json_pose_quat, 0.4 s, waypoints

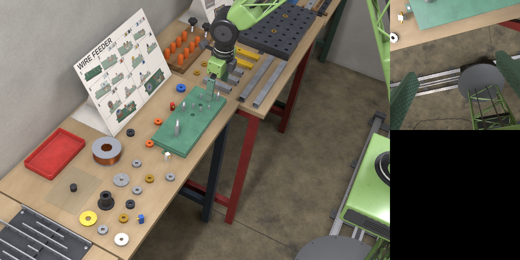R 693 105 277, 0 0 -100, 0 -100 0, 104. Base. Camera 275 1264 1352, 26 -64 -72, -88 -47 9
{"arm": {"position": [0.693, 0.105, 0.277], "rotation": [0.000, -1.000, 0.000, 0.000], "gripper": 0.104}, "base": [0.000, 0.000, 0.000]}

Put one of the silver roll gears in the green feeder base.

{"arm": {"position": [0.693, 0.106, 0.277]}, "base": [0.000, 0.040, -0.027]}
